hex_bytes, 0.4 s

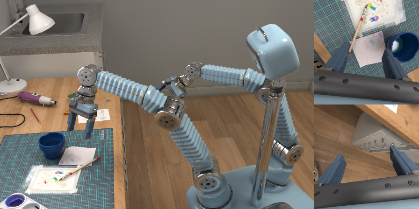R 19 796 1414, -63 76 18, -48 -56 67, 94. L -296 754 1106, -24 95 -22, -86 -10 50, 70. Camera 902, 0 50 87, 100 0 0

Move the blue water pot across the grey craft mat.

BE474EAC9705A26C0F0008CD9DF8EB7388D8B0C7D2
